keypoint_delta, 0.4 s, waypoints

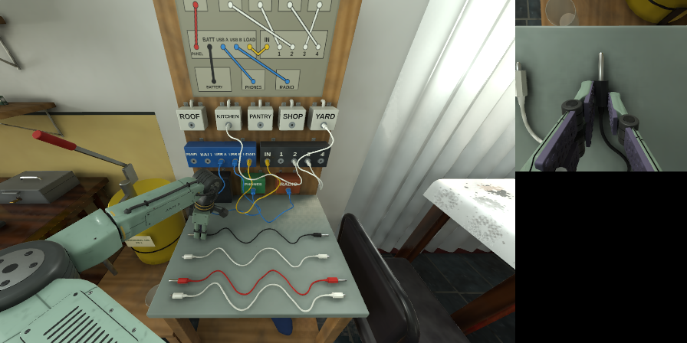R -218 556 433, -24 97 0, 0 0 100, 15. Base. Head 0 33. Camera 579, 0 54 84, 100 0 0

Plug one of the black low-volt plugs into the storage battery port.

R497460496498501532503500501 E500500
